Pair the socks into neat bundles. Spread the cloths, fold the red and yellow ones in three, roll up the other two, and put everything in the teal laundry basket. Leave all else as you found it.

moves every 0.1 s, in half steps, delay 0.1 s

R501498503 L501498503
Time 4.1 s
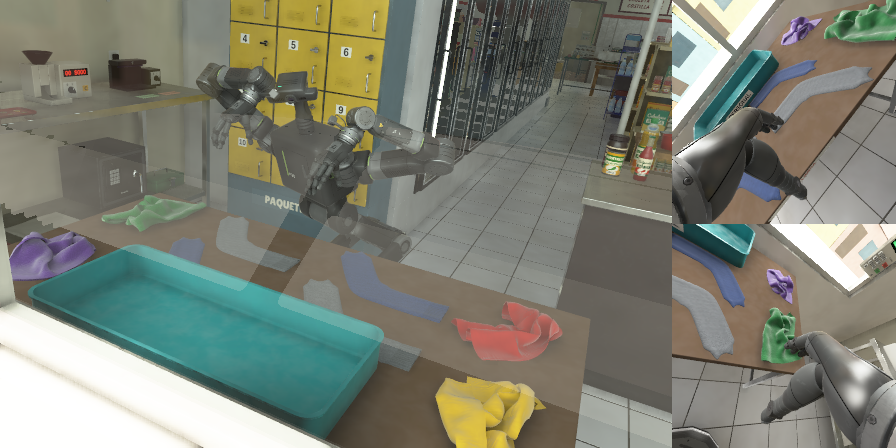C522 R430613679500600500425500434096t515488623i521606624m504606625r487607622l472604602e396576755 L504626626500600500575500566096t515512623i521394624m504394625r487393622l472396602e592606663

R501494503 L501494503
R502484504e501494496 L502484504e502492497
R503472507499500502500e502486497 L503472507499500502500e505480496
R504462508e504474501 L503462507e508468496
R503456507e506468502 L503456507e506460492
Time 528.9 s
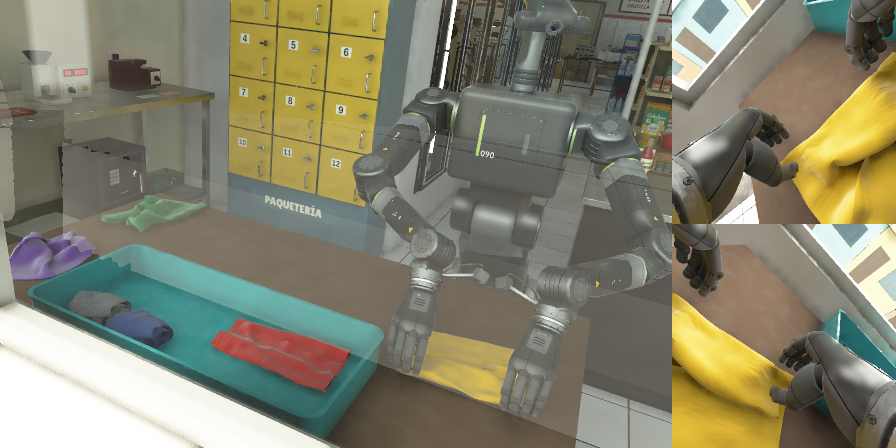C522 R554659468499600498466498406040t515519624i521574625m504574625r487574622l472577609e533597566 L596659446498600498557503582039t515480624i521426625m504426626r488425622l472423609e679609508

R501480503 L501480503
R501470506 L501470506
R505464513 L505462513e516486491
R511458527 L511456527
R518456541 L518458541
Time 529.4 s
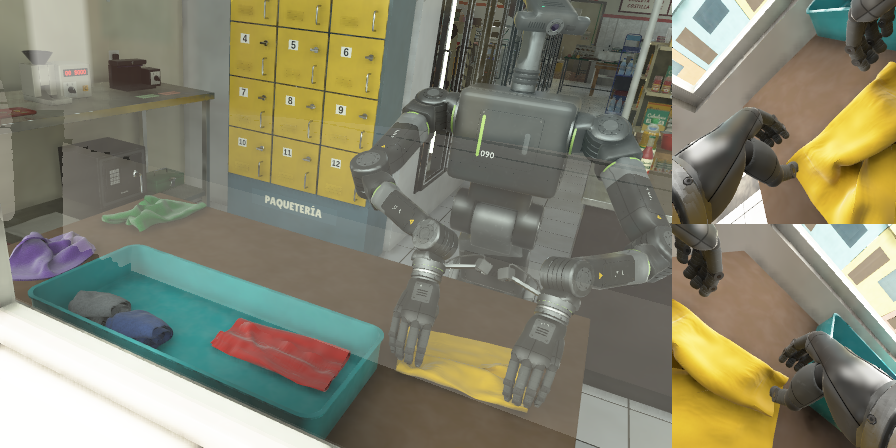C522 R554653469499600498467498406040t515519624i521574625m504574625r487574622l472577609e531595566 L597653447498600498557503582039t515480624i521426625m504426626r488425622l472423609e681607507

R527462557e467490521 L527462557
R535470570 L537470571
R540480580 L540480580
R542488584 L540488583
R536494575 L537494573
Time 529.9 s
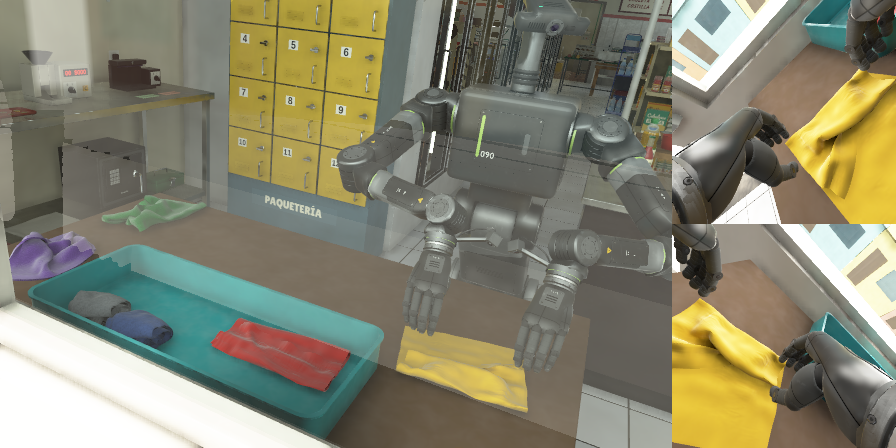C522 R562645484499600497466497406040t515519624i521574625m504574625r487574622l472577609e523595573 L604645462498600497557503582039t515480624i521426625m504426626r488425622l472423609e694607509

R529500561e489506517 L530496559
R521504543 L520500542
R513502528 L513502528
R506502516 L504502515
L501498506
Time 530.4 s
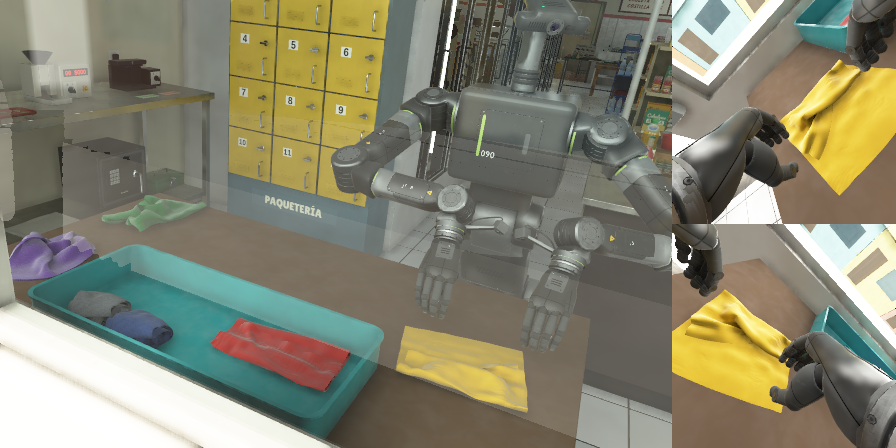C522 R569644498499600497466497406040t515519624i521574625m504574625r487574622l472577609e520597577 L612645476498600497557503582039t515480624i521426625m504426626r488425622l472423609e704607513

hold
hold
R492504504500496500500 L494502513500496500500
R484510506500492500500 L487510527500492500500
R472522510500488500500 L478522540500488500500
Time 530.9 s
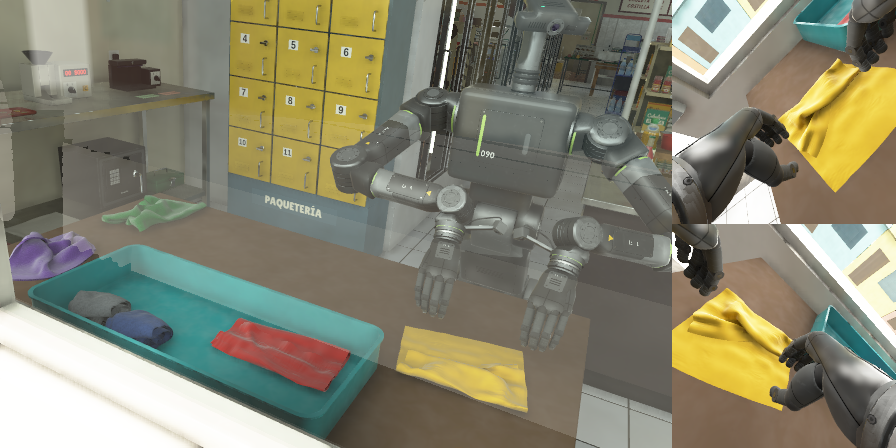C522 R569645499499600498468498405040t515519624i521574625m504574625r487574622l472577609e519597578 L611645477498600498556503583039t515480624i521426625m504426626r488425622l472423609e703608514

R469530510498484499500 L474530545500486500500
R469538510498482499500 L478536543500484500500e473530511
R474540506500484500500 L484538538500484500500
R482540505500486500500 L490540529500488500500
R488536504500490500500 L493538522500490500500
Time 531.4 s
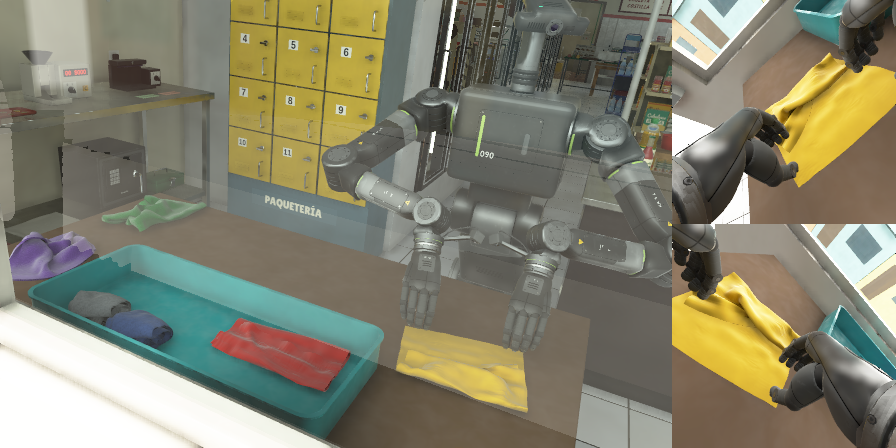C522 R562655500500600498482498402040t515519624i521574625m504574625r487574622l472577609e514599585 L606654487498600498544503590039t515480624i521426625m504426626r488425622l472423609e697615517

R491530503499494502500e497504508 L495530514
R496522502499496502500 L498522511500496500500
R499510502
L501502503
hold
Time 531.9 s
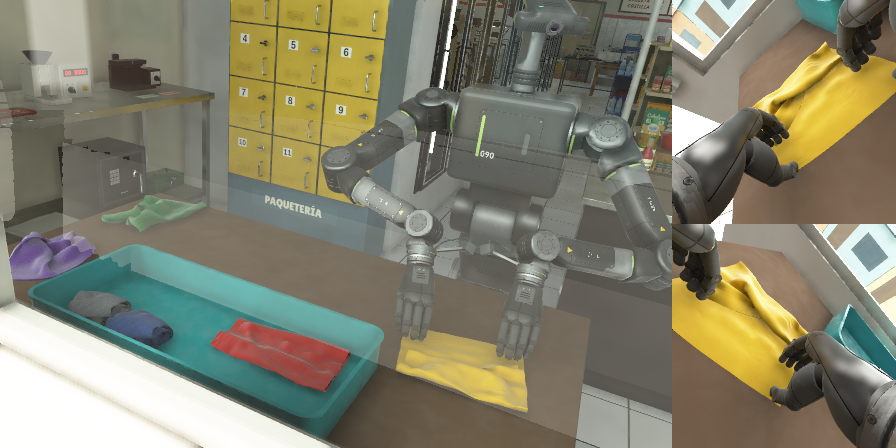C522 R560661501499600497486497401040t515519624i521574625m504574625r487574622l472577609e514600587 L605661490499600498540503591039t515480624i521426625m504426626r488425622l472423609e695620520

hold
hold
hold
R502498501
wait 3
R501500503 L501500503
R501504503 L501506503
R501508503 L501510503
R499508502 L502510501
R499508502 L500510500
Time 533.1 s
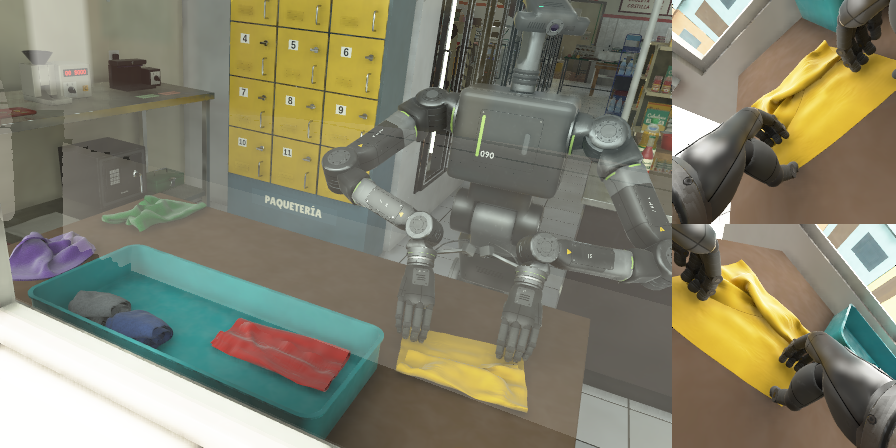C522 R560662501499600498486497401040t515519624i521574625m504574625r487574622l472577609e514601587 L605662490499600498540503591039t515480624i521426625m504426626r488425622l472423609e695620520

R499510502 L499510502
R499496502 L501498503
R499496502 Lt500500501
Rt500500501
hold
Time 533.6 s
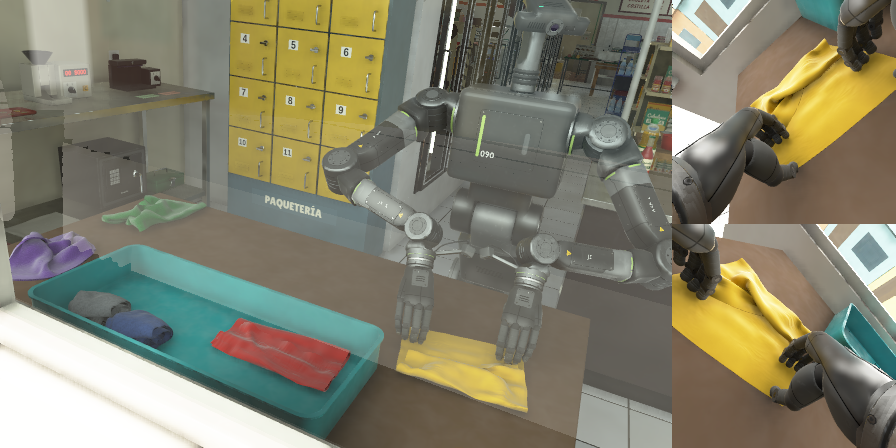C522 R560663501499600498486497401040t515519624i521574625m504574625r487574622l472577609e514602587 L605663490499600498540502591040t515481624i521426625m504426626r488425622l472423609e695620520

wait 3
R502500501
R502502501t500500499 L499502502
R502506501 L499504502
R499506502t501500499
L502504501t501500500
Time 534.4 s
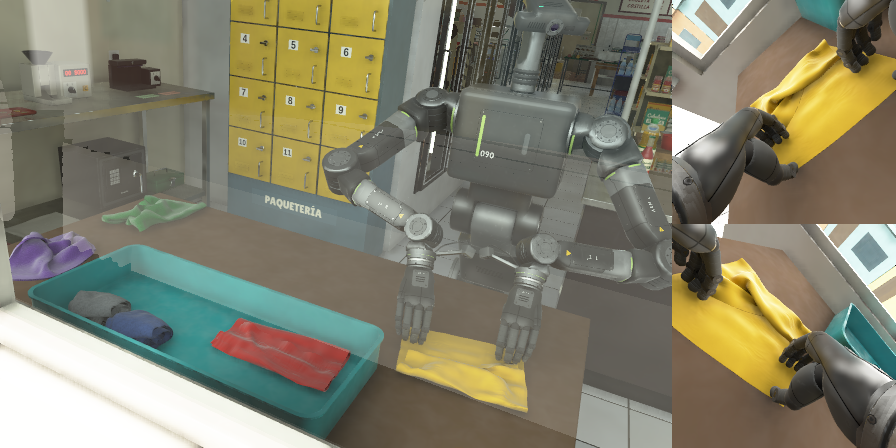C522 R560663501499600497486497401040t514519624i521574625m504574625r487574622l472577609e515602587 L605663490499600498540503591040t514481625i521426625m504426626r488425622l472423609e695620520

Lt501500499
Rt501500501
Rt501502501i500498500m500499500r500497500l500496500
Rt501506500i500496500m500498500r500494500l500494500
Rt501509499i500495499m500497499
Rt501506499r500496500l500496500 Lt500500501
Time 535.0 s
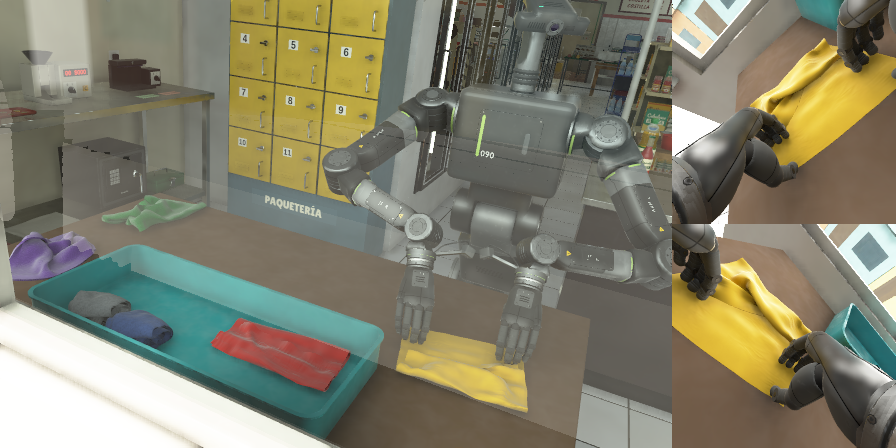C522 R560663501499600498486498401036t515521624i521572625m504573625r487570622l472572609e515602587 L605663490499600498541502591040t515480624i521426625m504426626r488425622l472423609e695620520

Rm500498500r500497500l500497500
Rt500499500
Rt500497501i500501501
Rr500499500l500499500
R501506503
Rt500498501i500499500m500499500r500498500l500498500
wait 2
Ri500499500m500499500r500499500l500499500 L500506500
hold
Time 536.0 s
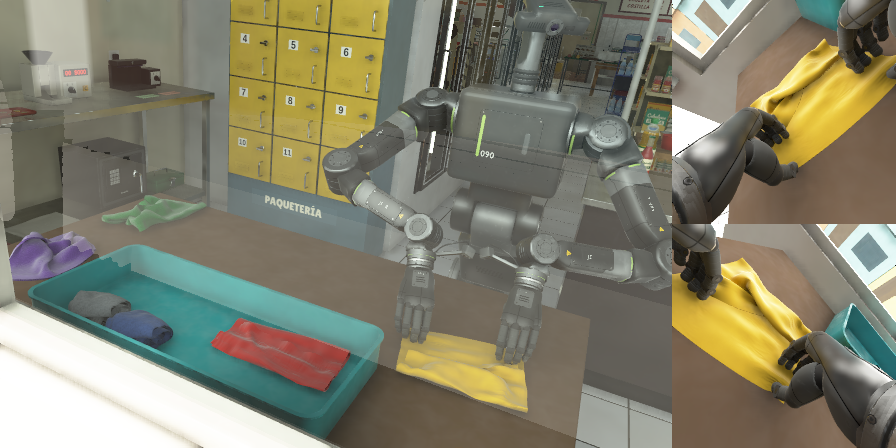C522 R560663501499600497486497401028t515526624i521569625m504569625r487564622l472566609e515602587 L605663490498600498541502591040t515481624i521426625m504426626r488425622l472423609e695620520

hold
Rt500498500l500499500
hold
Rt500501500i500498500m500499500 Lt501498500i500502500m500503500r500502500l500502500
R499506502t501511498i500493498m500496499 Lt500495500i500505500m500506500r500505500l500505500
Rt503523493i499487496m500493498 L501504503
Rt504532487i499483494m500490497r500499500l501499500 Li500505500m500506500r500505500l500505500
R500504500i499486496m500491498r500497500l501498500 L500504500t500496500i500505500m500506500r500505500l500505500
Rt502516493i500489497r500496500l500497500 Lt501496500i500505500m500506500r500505500l500505500
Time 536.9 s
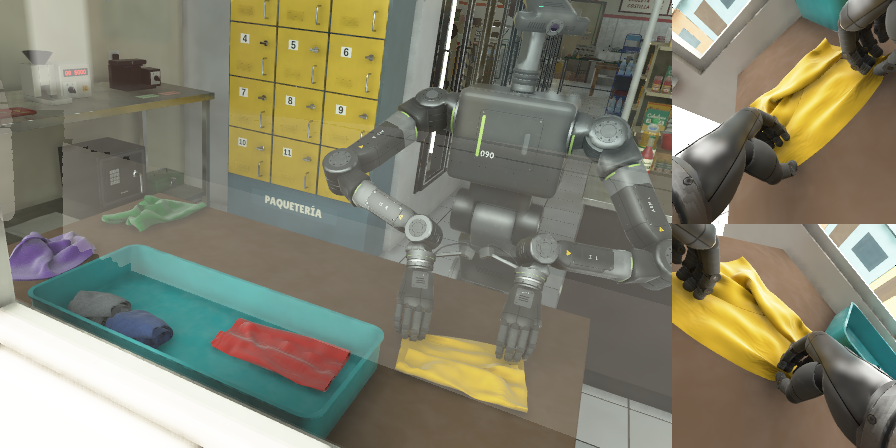C522 R560664501499600497486497401000t517545618i520558622m504562623r487563622l472565609e515602587 L605663490499600498541502591031t514477624i521431625m504433626r488431622l472428609e695620520

R499504502t502515493i500488496m500495499r500496500l500496500 Lt501495500i500505500m500506500r500505500l500505500
R499506502t502517492i500486495m500496499r500496500l500495500 Lt500495500i500505500m500506500r500505500l501506500
Rt502518491i499485495m500496499r500496500l500496500 Lt500495500i500505500m500506500r500505500l501506500
R502506501501500498500m500496499l500497500 Lt500495500i500505500m500506500r500505500l500506500
Rt502519491i499484494m500496499r500497500l500498500 L500506500t500495500i500506500m500506500r500505500l500505500
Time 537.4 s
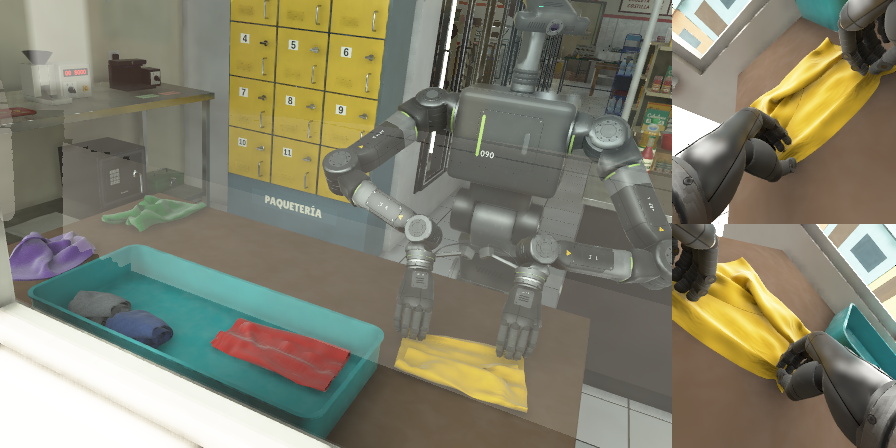C522 R560664501499600497486497401000t517547619i521558623m504555622r487557622l472559609e515602587 L605663490499600498541502591017t515472624i521439626m504442626r488439622l473437609e695620520

R499508502i499483494m500495499l500498500 Lt500494500i500506500m500506500r500505500l500505500
Rt502520490r500498500l500498500 Lt501494500i500506500m500506500r500505500l500506500
Rt502521489i498482493m501495498r500498500l500498500 Lt501494500i500506500m500506500r500505500l500506500
R499508502i499481493m501495498r500497500l500498500 Lt501494500i500506499r500505500l500506500
Rt503522488l500498500 Lt500493499i500506498r500505500l500505500
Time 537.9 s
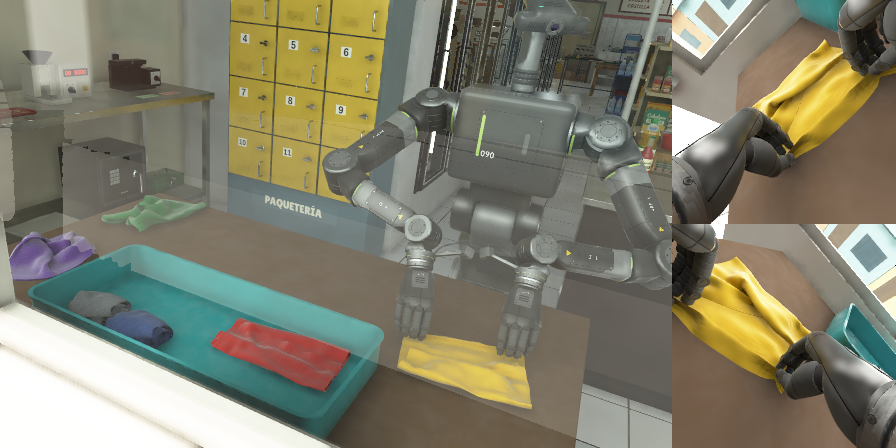C522 R560664500500600496486496401000t517546620i520557624m504553623r487554622l472556609e515602587 L605663490498600498541503591002t515466625i521447626m504451626r488447622l472446610e695620521

Ri499481492m500494498 L500506500t501491497i499505498m501503498r500505500
R501506503t501524487i496481492m500495498r500499500l500498500 Lt503477491i498511495m501506496
Rr500499500 L500504500t505466484i497518492m501510494
Rm500496498 Lt505463481i498520491m501511494
Rt503524487i501480491r500499500 L502504501
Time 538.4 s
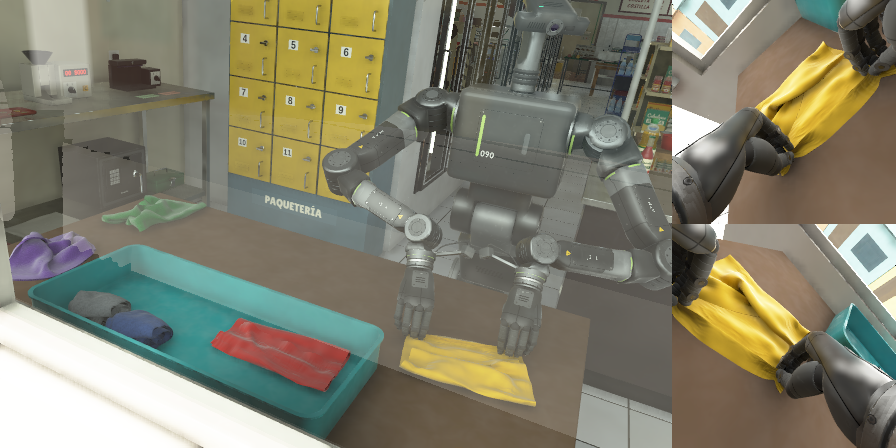C522 R561664500500600497486497401000t517546620i519557625m504550622r487551622l472553609e515602587 L605663490498600498541503591000t515463624i521451625m504453626r488453622l472451610e695620520

R496508502 L502506501t505463481
Li498520490
Rl500499500
R501506503m501496498r500499500
Ri496480491
hold
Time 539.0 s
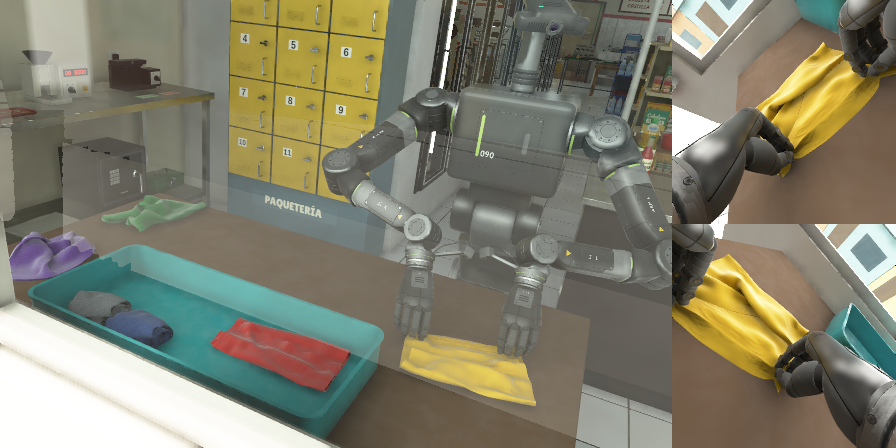C522 R560663500500600497486497401000t520547621i523556625m504549622r487550622l472552609e515602587 L605663490498600498541503591000t515463624i521451625m505453626r488453622l472451610e695620521

hold
Rt499525486i492482492
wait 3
Ri491483493
R503502502 L502502501
R502496501l501499500 L501496498
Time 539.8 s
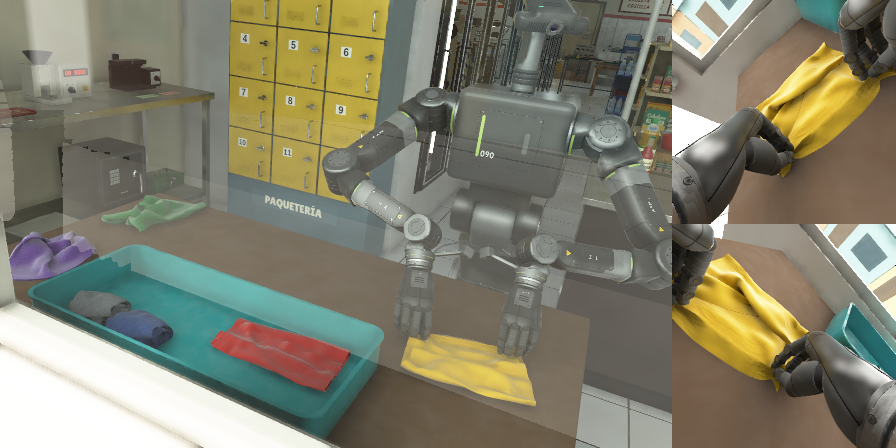C522 R560663500500600497486497401000t522546621i529553625m505549622r487549622l472551609e515602587 L605663490498600498541503591000t515463624i521451625m505453626r488453622l472451610e695620521

R503486499502500501500m500496498r500499500 L501486496499502497500
R501472498t499526485 L498474492
R502464497 L498466492500502500500
R499466497500502500500t499527485 L500468493500504500500
R501472498m500496498 L501474496
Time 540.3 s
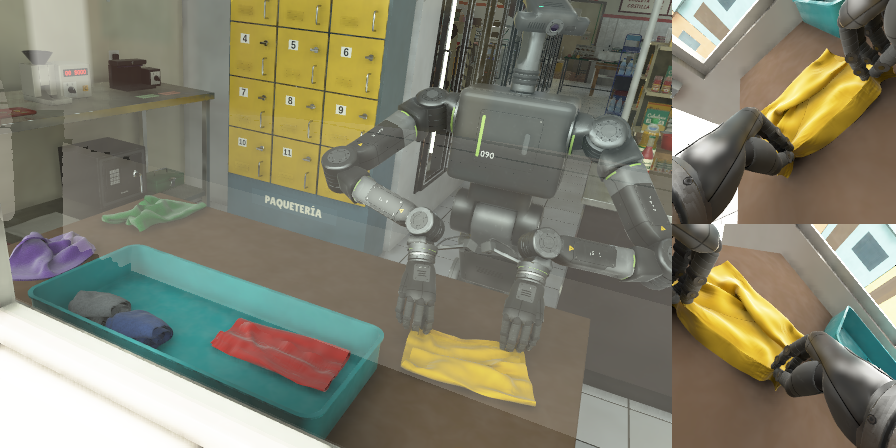C522 R560658500499600498486498401000t521546621i529553625m505549622r487548622l473550609e514600586 L605658488499600498542502591000t515463624i521451625m505453626r488453622l472451610e695619519

R503478499i491483492 L499480497
R501486498m500495498l500499500 L499486497
Rt500526485i493480491r500499500
Ri500477490
hold
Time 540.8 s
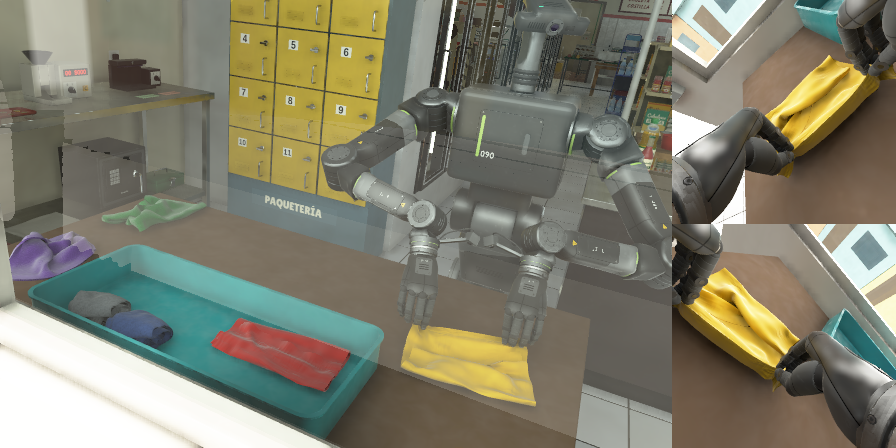C522 R561655499500600498485498401000t520547621i522557626m505548622r487548622l473550609e514599585 L605655487499600498543502590000t515463624i521451625m505453626r488453622l472451610e695617517

hold
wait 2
Rt501526485
R502490501 L500490500500502500500
R502474497499502502500 L502474494
R504454491497504501500 L502454482497504501500
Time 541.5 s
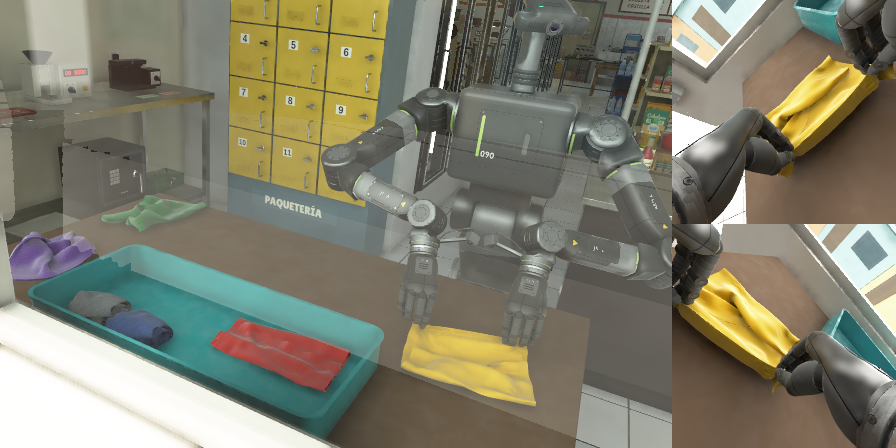C522 R561654499499600498485498401000t519547621i519557626m505547622r487547622l473549609e514598585 L605654487499600498544502590000t515463624i521451625m505453626r488453622l472451610e695617517

R505438486497506501500e499472480 L502438475497506501500
R505426482497506501500e500464476 L501428469496506502500
R505424479497506501500e504466473 L500426468496508502500
R503424478497506501500e504466476 L499424466496508502500
R501426477497508501500 L496426466497506501500
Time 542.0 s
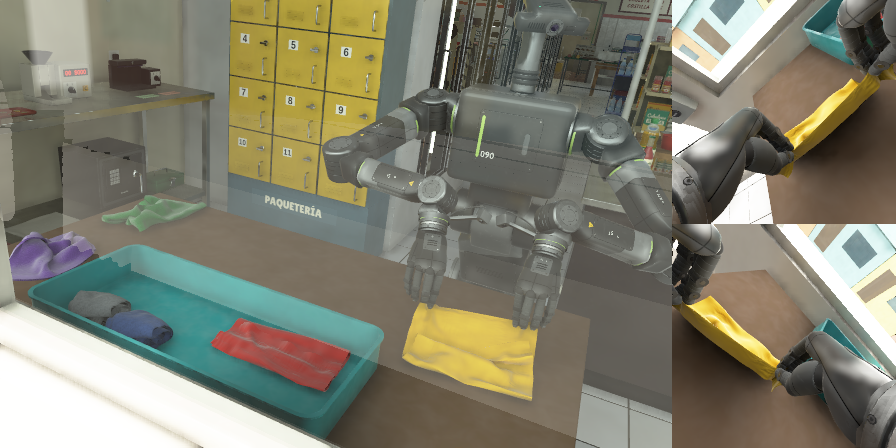C522 R562637494499600495480495402000t519547621i519557626m505547622r487547622l473549609e514592580 L605637479498600495548505587000t515463624i521451625m505453626r488453622l472451610e695611512

R498426477494506501500 L494426467496506502500
R497428476494506501500 L494428467495506504500
R495428475492504502500 L494426467495506504500e491464477
R496426473492504502500 L492426466495506504500e490462476
R495426472491504503500 L491426463492506504500
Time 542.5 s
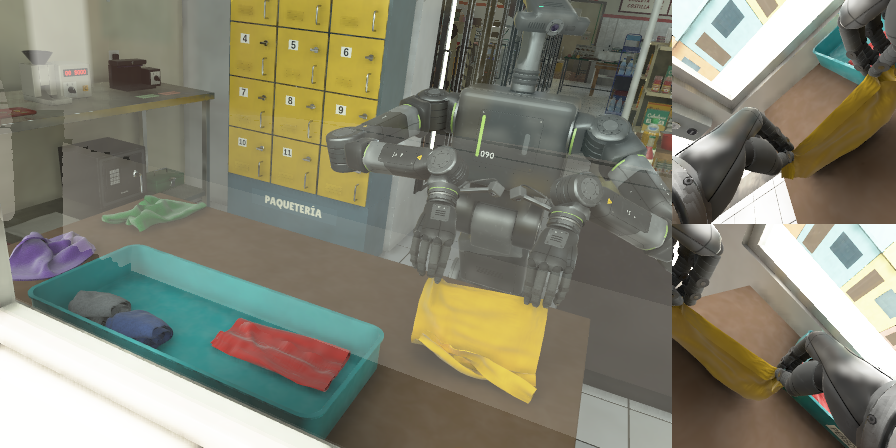C522 R561619487497600490475490404000t519547621i519557626m505547622r487547622l473549609e516584575 L603618470495600492553510584000t515463624i521451625m505452626r488453622l472451610e692602506

R493428471491504503500 L490430462492504504500
R491430470492504502500 L488430461492504504500
R488432468492504502500e511460481 L485430461492506504500
R486434467492504502500 L485432461491506506500
R485436466491504503500 L482436459491504506500
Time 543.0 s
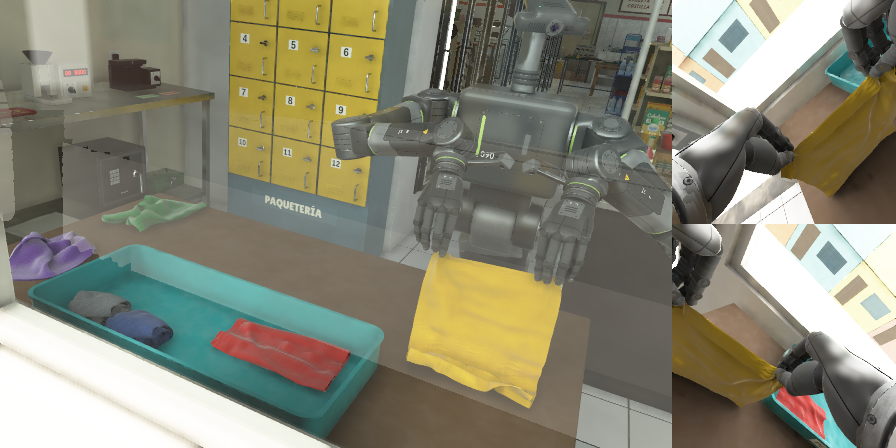C522 R559601478495598484472483406000t519547622i519557626m505547622r487547622l473549609e518575570 L600601458491599486557517581000t515463624i521451625m505452626r488453622l472451610e688594501

R483440464491504503500 L481440456491504506500
R483442462488502504500 L480442455491502506500
R480442458488502504500 L478444454491502506500
R477444455488502504500 L475444452490500508500
R475446452488502504500 L473446448490500508500
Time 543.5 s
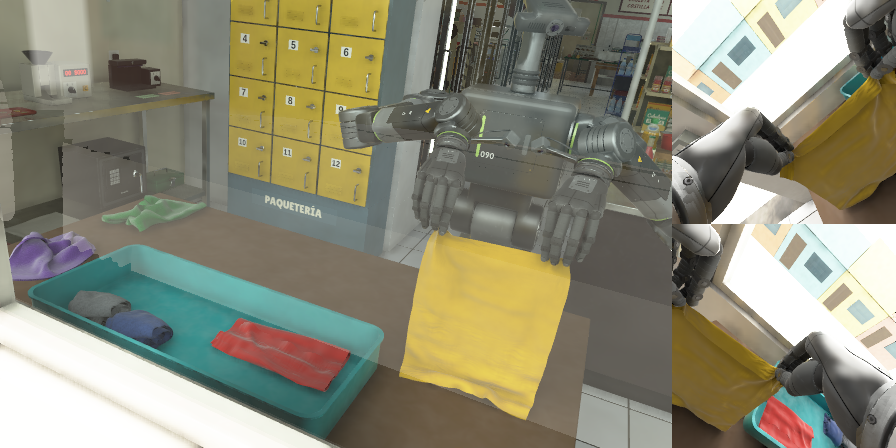C522 R554586466491597475470474408000t519547622i519558626m505547622r487547622l473549609e522567565 L595586446485597479557526578000t515463624i521450625m505453626r488453622l472451610e681587497

R471450449488500504500 L471448447490500508500
R473454450489500502500 L473454448489502505500
R475460454491502503500e526474484 L475460452489502505500
R479468464491502503500 L480468462492500504500
R484474474 L486476474494500506500
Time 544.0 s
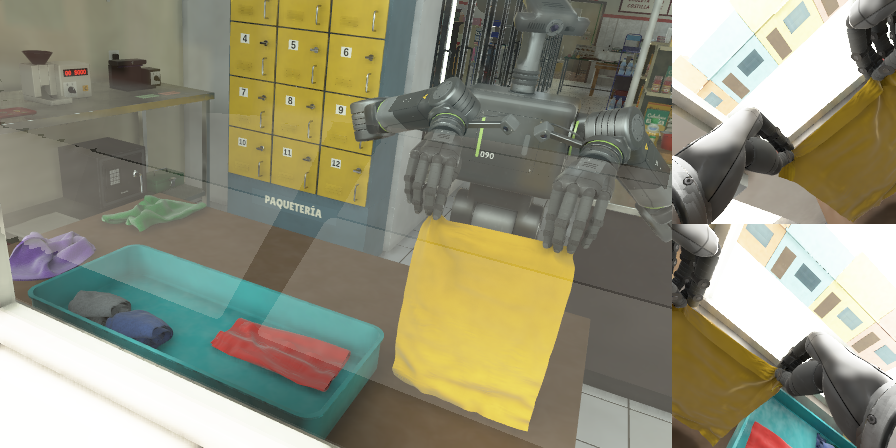C522 R547574453488594467470465411000t519547622i519558626m505547622r487547622l473549609e528561561 L587574431480594472557535575000t515463624i521450625m505453626r488453622l472451610e671579495

R490484486494500501500 L491484484
R496492495
hold
L499498504
hold
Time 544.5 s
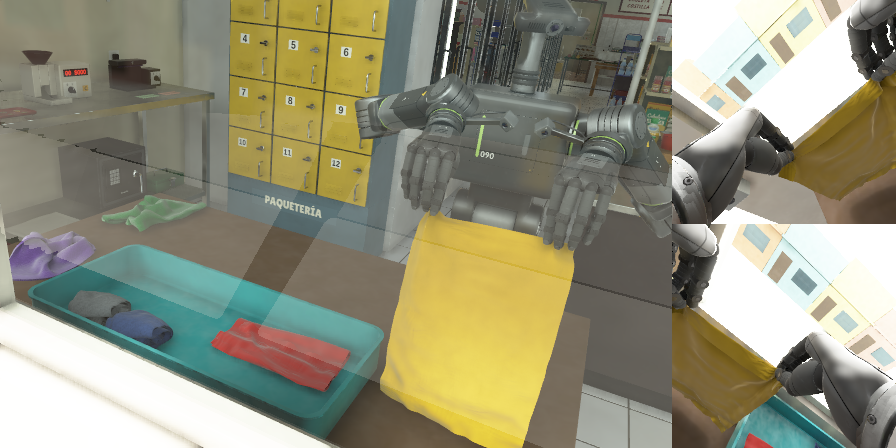C522 R545572449488593464470462412000t519547622i519558626m505547622r487547622l473549609e530559559 L586572428478593470556537574000t515463624i521450625m505453626r488453622l472451610e668577495

hold
hold
hold
R498496506
hold
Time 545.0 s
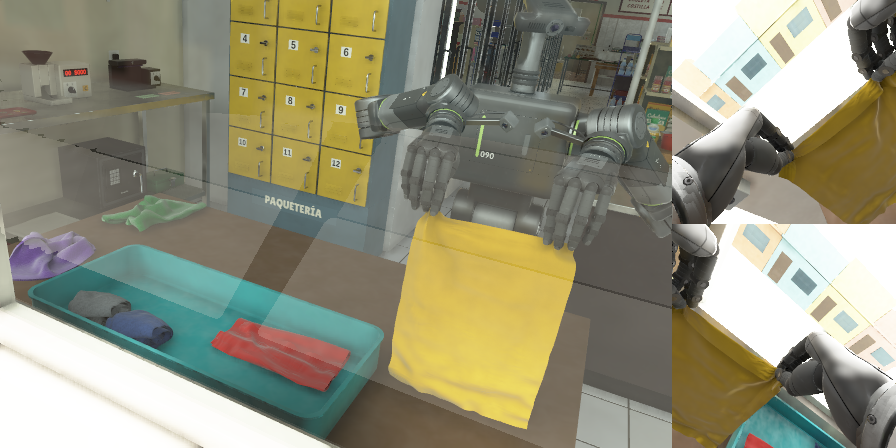C522 R545572449487593464470462412000t519547622i519558626m505547622r487547622l473549609e530559559 L586572428478593470556537574000t515463624i521450625m505453626r488453622l472451610e668577495

hold
hold
hold
hold
hold
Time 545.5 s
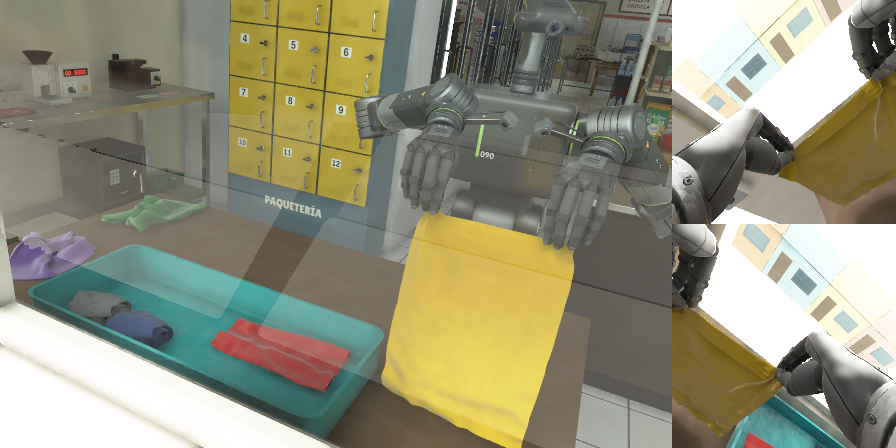C522 R545572450488593464470462412000t519547622i519558626m505547622r487547622l473549609e530559559 L586572428478593470556537574000t515463624i521450625m505453626r488453622l472451610e668577495

hold
hold
hold
hold
hold
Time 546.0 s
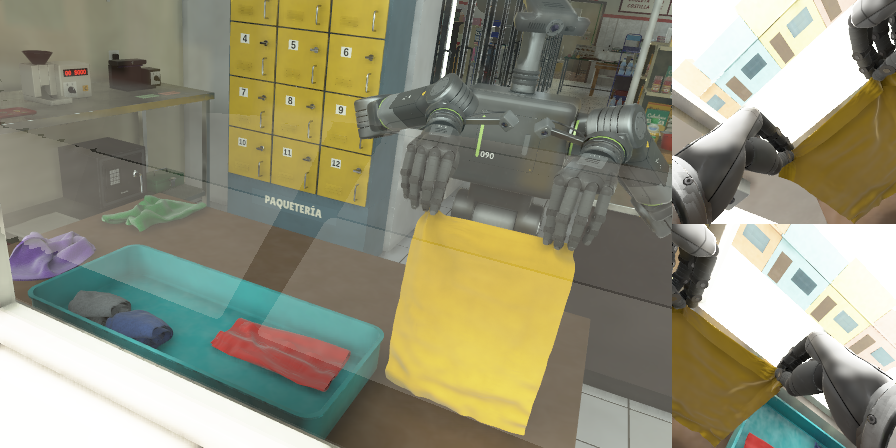C522 R545572450487593464470462412000t519547622i519558626m505547622r487547622l473549609e530559559 L586572428478593470556537574000t515463624i521450625m505453626r488453622l472451610e668577495

hold
hold
hold
hold
hold
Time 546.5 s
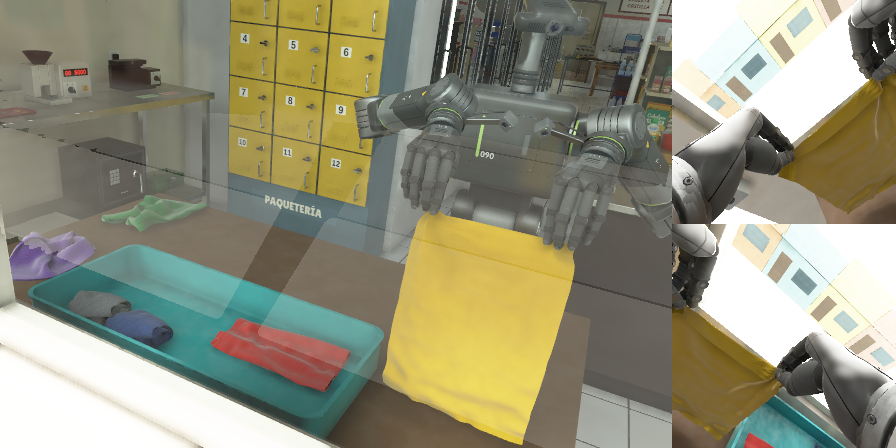C522 R545572450488593464470462412000t519547622i519558626m505547622r487547622l473549609e530559559 L586572428478593470556537574000t515463624i521450625m505453626r488453622l472451610e668577495

hold
hold
hold
hold
hold
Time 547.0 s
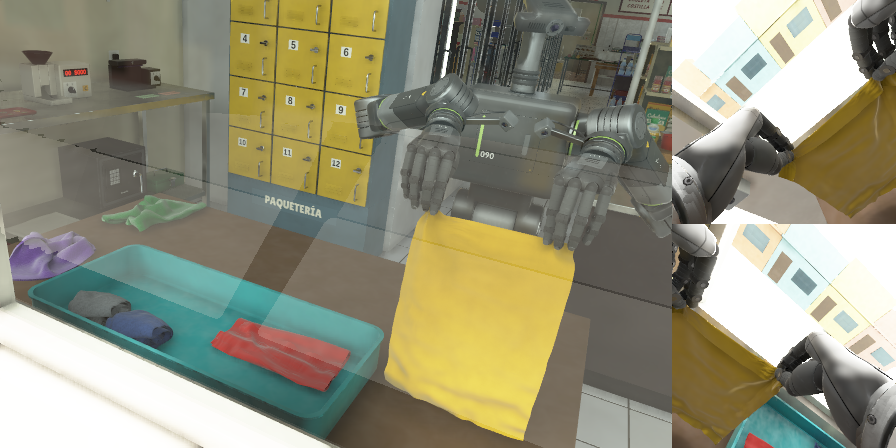C522 R545572450488593464470462412000t519547622i519558626m505547622r487547622l473549609e530559559 L586572428478593470556537574000t515463624i521450625m505453626r488453622l472451610e668577495

hold
hold
hold
hold
R502510508 L502508508
